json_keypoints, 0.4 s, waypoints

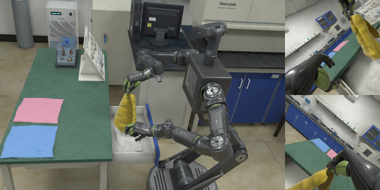R 450 -35 1007, 41 8 -91, 90 16 41, 0, tips 14 41 126, 27 48 125, 5 51 126, -10 43 56, -22 42 51. L 436 201 886, 46 -23 -86, -77 39 -51, 49, tips 15 -15 124, 24 -79 125, 6 -79 125, -10 -40 66, -21 -39 60. Base. Camera 626 1368 1918, -16 -82 -55, -99 13 9
{"right": {"points": [400.8, -43.8, 1116.2, 440.6, -36.1, 1002.8, 458.5, -32.9, 1011.0], "thumb": [14.0, 41.4, 125.7], "index": [26.9, 48.2, 125.1], "middle": [5.1, 50.5, 126.2], "ring": [-10.0, 43.1, 55.9], "little": [-21.9, 42.2, 51.0]}, "left": {"points": [381.3, 228.0, 989.3, 409.4, 214.5, 868.3, 462.8, 187.6, 903.6], "thumb": [14.6, -14.8, 124.5], "index": [23.9, -79.1, 125.3], "middle": [6.4, -79.3, 125.5], "ring": [-9.7, -40.2, 65.8], "little": [-21.4, -38.6, 59.8]}, "base": [0.0, 0.0, 0.000]}

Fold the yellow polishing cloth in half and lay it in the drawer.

{"right": {"points": [400.9, -43.4, 1116.3, 440.7, -35.7, 1002.9, 458.6, -32.6, 1011.2], "thumb": [18.6, 75.5, 110.4], "index": [19.1, 33.5, 118.1], "middle": [4.9, 34.8, 117.1], "ring": [-10.3, 42.6, 56.1], "little": [-21.3, 41.3, 51.6]}, "left": {"points": [381.0, 227.8, 989.5, 409.0, 214.3, 868.5, 462.6, 187.3, 903.9], "thumb": [14.8, -15.1, 124.5], "index": [23.8, -78.7, 125.3], "middle": [6.3, -79.5, 125.5], "ring": [-9.8, -40.1, 65.8], "little": [-21.0, -39.1, 59.4]}, "base": [-0.1, 0.0, 0.000]}
